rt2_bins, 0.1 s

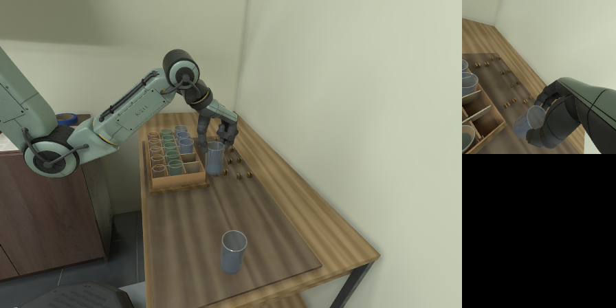R 423 -419 1001, 0 -1 -100, 83 -55 0, 52, tips 20 19 149, 31 90 150, 8 90 150, -13 51 67. Base. Camera -159 -619 1331, 84 21 -50, 30 -95 10

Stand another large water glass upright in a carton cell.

0 138 143 133 128 127 137 172 128 128 128 128 128 128 128 128 128 128 128 128 128 128 128
